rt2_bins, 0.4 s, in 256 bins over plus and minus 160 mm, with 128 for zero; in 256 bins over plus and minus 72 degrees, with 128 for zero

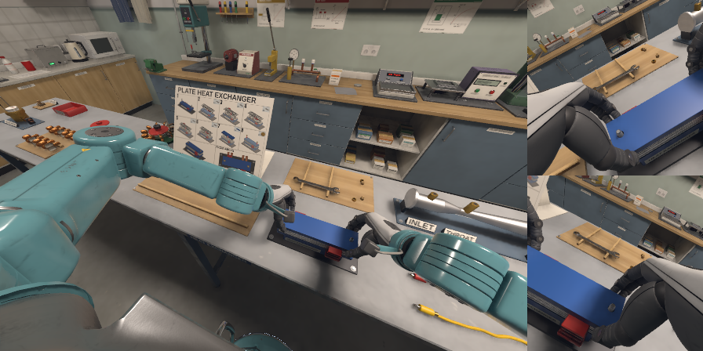R 421 -95 75, 1 32 -95, 100 -2 0, 53, tips 15 11 125, 21 79 125, 4 79 125. L 424 74 79, -2 -30 -95, -100 2 1, 53, tips 16 -11 125, 21 -79 125, 4 -79 125. Base. Head 22 44. Camera 148 31 499, 67 27 -69, 38 -93 0

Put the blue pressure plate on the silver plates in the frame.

0 131 128 140 128 128 128 98 128 120 128 128 135 128 128 134 129 131 128 140 128 128 128 99 128 136 128 128 122 128 128 123 129 128 128 128 128 128
